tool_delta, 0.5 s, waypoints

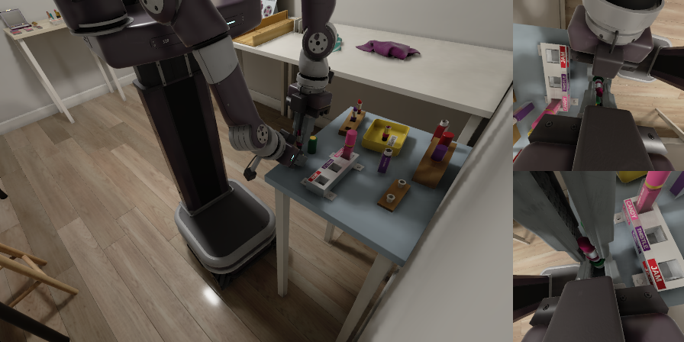R 79 470 543, 52 71 47, 66 1 -75, 24. L 87 402 550, -13 99 -11, -66 -1 75, 14. Base. Camera 490, -5 68 73, 100 7 0

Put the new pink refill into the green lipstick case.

R500500500500500500476 L499500506500500500486 B500500500
